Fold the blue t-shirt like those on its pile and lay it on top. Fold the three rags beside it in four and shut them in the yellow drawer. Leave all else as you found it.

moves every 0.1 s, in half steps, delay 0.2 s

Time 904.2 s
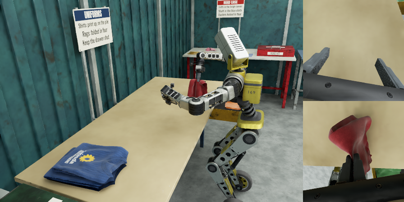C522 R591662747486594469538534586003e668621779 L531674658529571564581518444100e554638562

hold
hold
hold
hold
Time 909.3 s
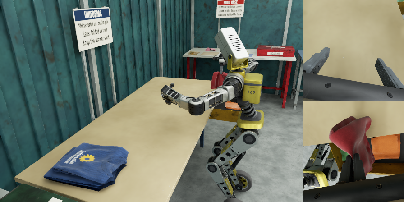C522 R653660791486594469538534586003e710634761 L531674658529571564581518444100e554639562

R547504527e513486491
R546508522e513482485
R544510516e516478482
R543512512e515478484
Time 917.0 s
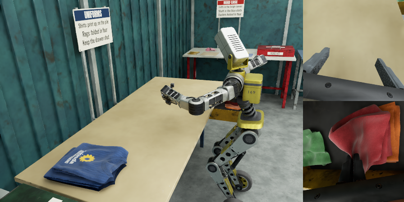C522 R684719784488596473539529587003e721624749 L531674658529571564581518444100e554638562

R495514486
R495514488
R493514491502498500500
R495514490
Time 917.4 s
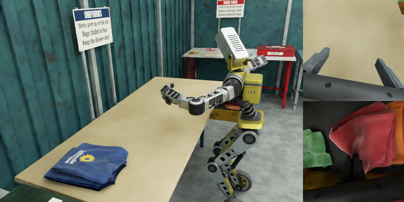C522 R683722781488596474539529587003e721625748 L531674658529571564581518444100e554638562

R497514488502500498500
R495514488
R495514488
R497514488
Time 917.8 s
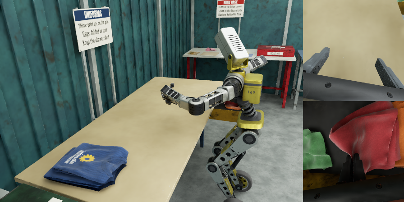C522 R682725779488596475538528588003e720625749 L531674658529571564581518444100e554638562

R495516490502500500500
R495518492
R497520492504500500500
R497518492
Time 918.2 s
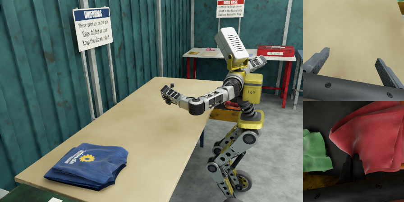C522 R681729777489596475539527588003e720626750 L531674658529571564581518444100e554638562

R497510494
hold
hold
R500500498500500498510
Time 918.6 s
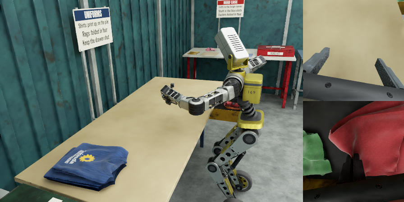C522 R680732775489597477539526589003e719626751 L531674658529571564581518444100e554638562

R500500496502500498500
R497500494502500498500
R499500494502500498509
R497500492504500498500
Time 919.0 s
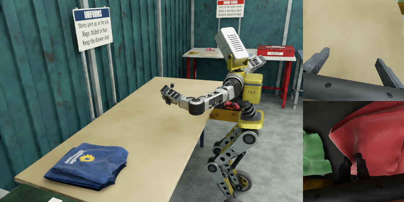C522 R680732774490597477539525589013e719625751 L531674658529571564581518444100e554638562

R495500492504500498509
R495498490504500498500
R495498490504500498508
R497500492504500500500
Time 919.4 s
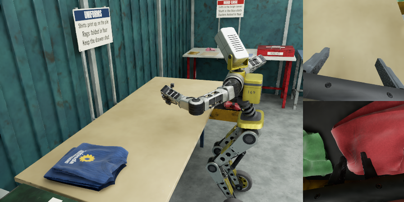C522 R679731773492598480539522589031e719624751 L531674658529571564581518444100e554638562

R497500492504500500507
R497500490504500498500
R497500492504500498507
R497502492504500498500
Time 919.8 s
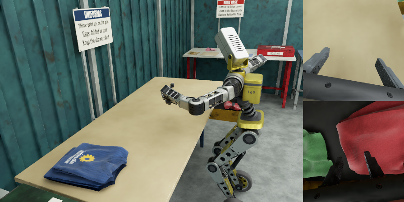C522 R678731771493598483540519590046e719623751 L531674658529571564581518444100e554638562

R497500492504500498500
hold
R498500498502500500500
hold
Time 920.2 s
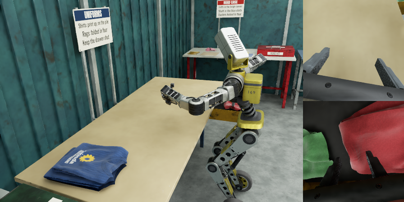C522 R678731769494599485540516590053e719622751 L531674658529571564581518444100e554638562

hold
R502480500
R504460500500500500503e517488472
R502452500
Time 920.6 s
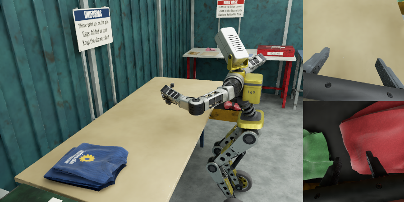C522 R678730769494599486540515590053e719621750 L531674658529571564581518444100e554638562

R502452500500500502500
R506450497498500502500
R510448497
R514448497
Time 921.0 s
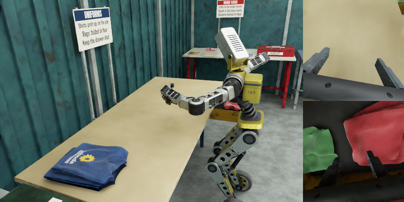C522 R679719769494599486540516590056e723617742 L531674658529571564581518444100e554639562

R514448495498500500500e516482460
R514446495
R514448497498502500500
R520458494498506500500
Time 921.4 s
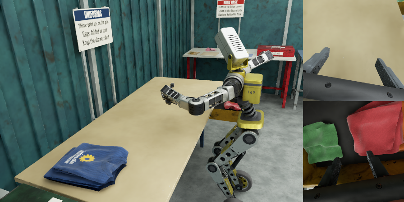C522 R682708768493599485540517590056e726612734 L531674658529571564581518444100e554638562

R525470493498512498500
R529474493498516498500
R529474491498516498500e499474472
R525478491498512498500e473430495
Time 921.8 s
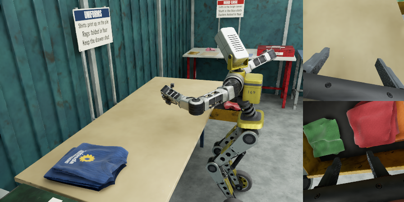C522 R687700767493598484547518587056e728608727 L531674658529571564581518444100e554638562

R521480492498510498500e436388522
R518484494500510498500e413384537
R512490499e438430526
hold
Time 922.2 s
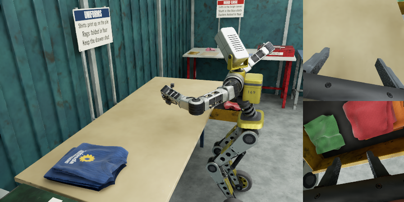C522 R691695765493598483554518582056e717589729 L531674658529571564581518444100e554638562

hold
hold
R508502499502490502497e486488505
R514502497504478504495e475478511
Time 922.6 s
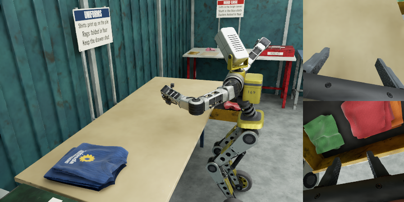C522 R692695765493598484555518582056e714586731 L531674658529571564581518444100e554638562

R516502496503472506500e477480510
R516502496503470506500e483486510
R516504496503470506500e485490508
R516504496505472506496e488492505
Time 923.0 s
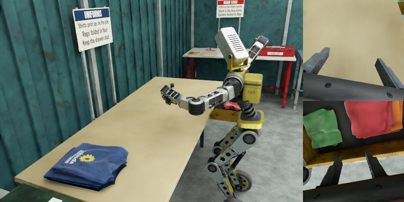C522 R695695764492598485538517591051e709582733 L531674658529571564581518444100e554638562

R516504494505472506500e490494503
R516502496505472506500e494494501
R516502496503472506500e496498502
R516502496503470506496e498498502
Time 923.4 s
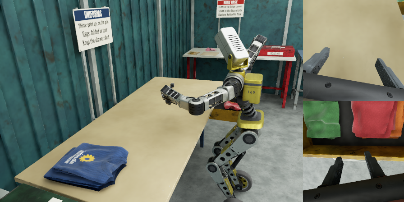C522 R699696764491599486517515597047e707581734 L531674658529571564581518444100e554638562

R516504496503470506500e498500502
R516504494505472506500e500500500
R514502495505472506500e500500498
R514502497503472506497e502500498
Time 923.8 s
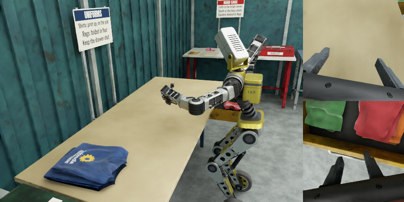C522 R702697763490599486495513599043e707580734 L531674658529571564581518444100e554638562

R516502496502472504500e504502498
R516504496505472506500e506502497
R518506496505472506500e510506495
R518510498505470506496e515512492
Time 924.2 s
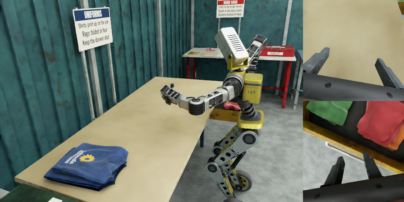C522 R705697762488598487474510596040e708581733 L531674658529571564581518444100e554638562

R520512498505470506500e519514490
R520510500507472505500e519514490
R520510498507472505500e517514492
R520512498505472506497e515514492
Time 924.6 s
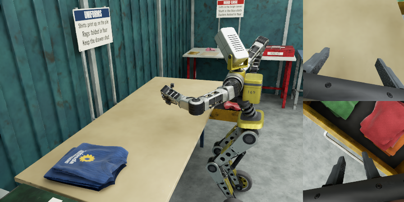C522 R709700761487598488453505588036e712584731 L531674658529571564581518444100e554638562

R518512498505472506500e515516492
R518512498507472505500e515514492
R520510500507472505500e515514492
R520512498505472506497e516516494
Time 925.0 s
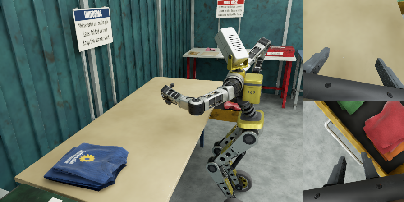C522 R714702761485598489436499576033e715587730 L531674658529571564581518444100e554638562

R520512498505472506500e514516495
R518510498507472505500e513514493
R518510498507472505500e513514493
R518510498505472506496e514516495
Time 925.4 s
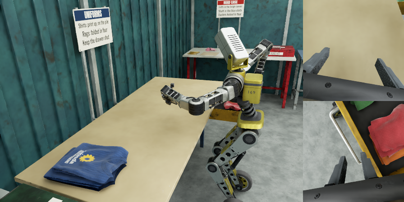C522 R718705761483598490421493561030e718590728 L531674658529571564581518444100e554638562

R514510501502478504500
hold
R502502502
R500500500500500500500
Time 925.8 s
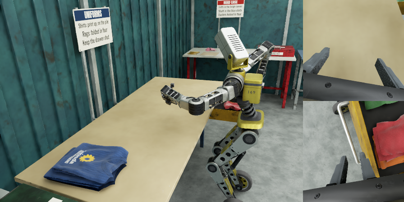C522 R721706761482598489413489548026e721593727 L531674658529571564581518444100e554638562

hold
hold
R500514498502496500500
R500528496502494502500e518526494
R502534496502492502500e521534492
